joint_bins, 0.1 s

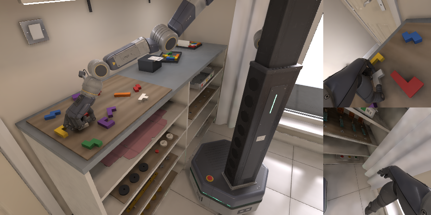R joints -24 17 143 51 25 -59 -136, 220 -330 625, 0 0 -100, 100 1 0, 96, tips 15 -12 123, 21 106 124, 4 106 125, -13 107 122, -28 104 102. L joints 102 53 25 24 -29 -40 15, -127 812 880, 0 0 -100, 53 -85 0, 21, tips 16 -21 106, 17 -71 107, 6 -43 71, -10 -40 63, -21 -39 57. Torso joints 716. Base. Camera -729 612 1327, 81 -16 -56, -22 -98 -4

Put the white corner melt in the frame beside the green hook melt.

128 128 128 128 128 128 128 255 128 128 128 128 128 128 128 128 128 128 128 128 128 128 128 126 127 129 136 130 123 125 16 128 128 128 128 128 128 128 128 128 128 128 128 128 127 127 128 128 128 128
